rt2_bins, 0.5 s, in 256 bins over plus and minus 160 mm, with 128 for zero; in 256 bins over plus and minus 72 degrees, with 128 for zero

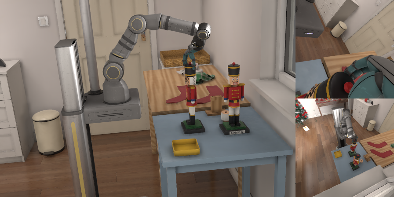R 445 3 343, 1 0 -100, -46 89 0, 49, tips 13 8 104, 18 70 105, 3 71 105. Base. Camera 139 -1852 822, 4 95 -32, 99 -7 -8

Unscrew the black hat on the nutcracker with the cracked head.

0 128 128 128 128 128 129 145 128 123 130 128 132 129 128 130 129 128 128 128
